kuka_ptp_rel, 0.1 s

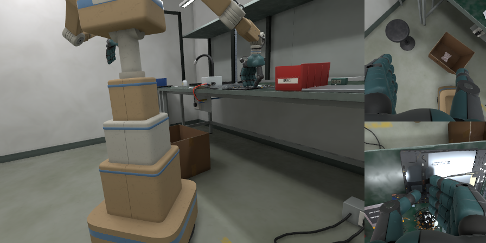R joints 22 43 49 49 -76 -61, 500 -586 798, 11 8 -99, 77 62 13, 21, tips 0 -25 181, 43 21 184, 14 21 184, -14 21 184, -43 21 184. L joints 25 50 94 48 -90 100, 607 463 1063, 44 0 -90, -1 -100 0, 156, tips 0 97 180, 43 -93 183, 14 -93 183, -14 -93 183, -43 -93 183. Torso joints 622. Camera -862 -531 858, 93 31 -22, 30 -95 -7

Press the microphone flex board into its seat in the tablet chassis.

R: PTP_REL {A1 0.67, A2 -0.33, A3 -0.66, A4 -0.44, A5 -0.01, A6 -0.43}
R: GRIP(21.5)
